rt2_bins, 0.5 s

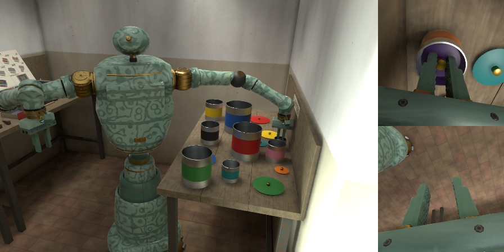R 383 -375 1066, 1 0 -100, 77 -64 0, 33. L 217 778 881, -1 1 -100, -58 -81 0, 13. Base. Camera 1383 -92 1537, -88 25 -39, 27 96 1

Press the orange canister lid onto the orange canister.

0 128 128 128 128 128 128 180 128 128 133 128 128 128 189 128 128 128
